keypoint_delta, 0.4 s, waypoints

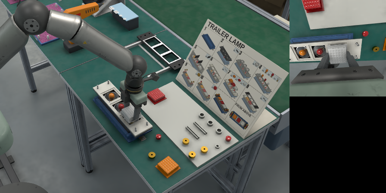R -42 1000 931, -8 100 1, 57 6 -82, 54. Base. Camera 1089, 1 70 71, 100 -1 0

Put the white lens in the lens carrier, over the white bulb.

R501509501501501496496501503
